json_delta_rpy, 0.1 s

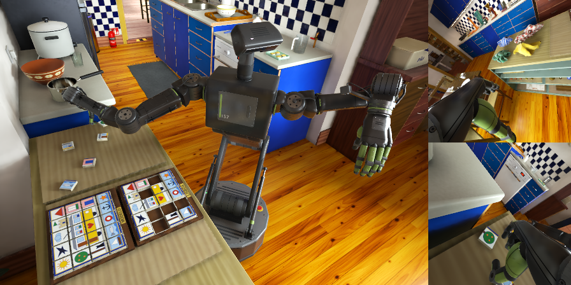R 151 -685 51, 1 0 -100, -96 26 -1, 33, tips 15 14 109, 15 80 110, 7 44 74, -10 40 66, -21 39 59. L 326 430 311, 0 0 -100, -100 0 0, 96, tips 15 12 123, 21 -106 124, 4 -106 125, -13 -107 122, -28 -104 102. Base. Camera 1016 185 813, -75 -23 -62, -32 95 4

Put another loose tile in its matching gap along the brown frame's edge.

{"right": {"position": {"x": -9.4, "y": -5.2, "z": -6.2}, "rotation": {"roll": -0.2, "pitch": -0.1, "yaw": -1.2}}}
